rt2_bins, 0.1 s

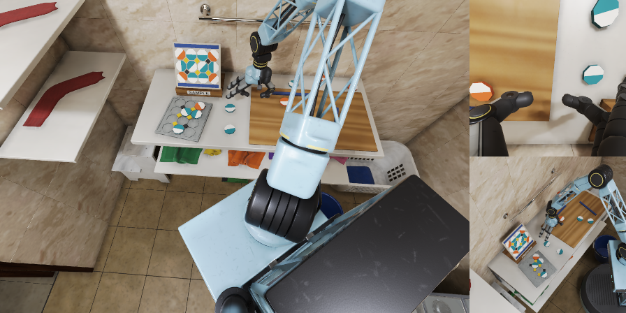R 586 -332 68, 2 4 -100, 59 80 5, 50, tips 0 -37 159, 30 125 157, 0 36 162, -30 125 157. Camera -5 167 854, 40 -26 -88, -55 -84 0

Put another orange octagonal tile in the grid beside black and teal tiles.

0 117 109 125 127 129 131 171 128 128 128 128 128 128 128 128 128 128 128 128
